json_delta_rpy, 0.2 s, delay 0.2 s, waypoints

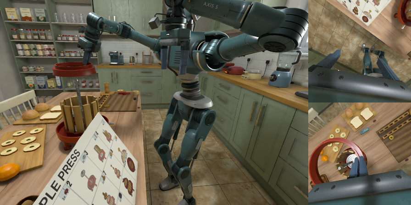R 587 -130 405, 30 -30 -90, -70 -71 0, 2. L 329 307 420, 0 0 -100, 0 -100 0, 110. Base. Camera 619 753 490, -42 -84 -35, -90 44 2

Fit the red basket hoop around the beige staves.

{"right": {"position": {"x": 9.8, "y": 19.3, "z": -74.0}, "rotation": {"roll": 0.0, "pitch": -0.2, "yaw": 11.6}, "grip": 0.00}, "left": {"position": {"x": -0.2, "y": 0.0, "z": 0.1}}, "base": {"forward": -0.2, "left": 0.2, "turn_left": 0.0}}
